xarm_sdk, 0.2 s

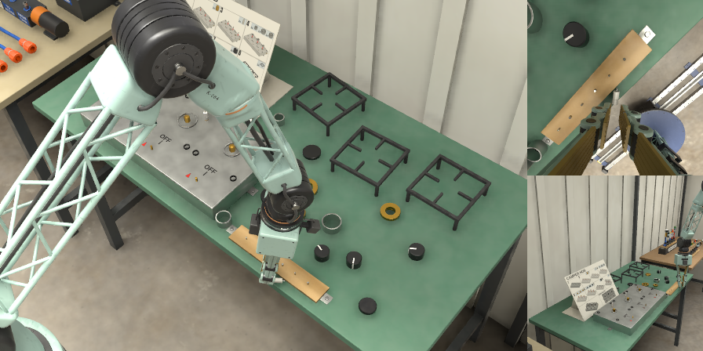R 589 -190 47, -10 15 -98, -81 -58 0, 17. Camera 22 -810 1435, 43 46 -78, 67 -74 -6
arm.set_servo_cartesian([588.6, -190.2, 46.7, -180.0, 10.3, -54.5])
arm.set_gripper_position(84)

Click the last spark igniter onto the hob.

arm.set_servo_cartesian([589.8, -189.6, 40.7, -180.1, 10.2, -54.6])
